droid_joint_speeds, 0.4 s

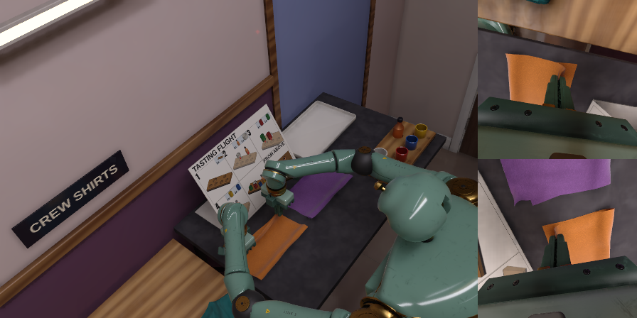R joints 92 10 -82 61 -137 111 104, 603 -65 43, 0 0 -100, -100 1 0, 2. L joints 84 22 -69 72 113 -122 -4, 595 148 41, -1 0 -100, 100 -2 -1, 2. Torso joints 266. Base. Camera -54 662 1276, 54 -48 -69, -74 -66 -12

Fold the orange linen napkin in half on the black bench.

[0.00, -0.01, 0.00, -0.02, 0.00, -0.01, -0.01, 1.00, 0.00, -0.01, 0.00, -0.02, -0.01, 0.01, -0.01, 1.00, 0.000, 0.000, 0.000, 0.000]
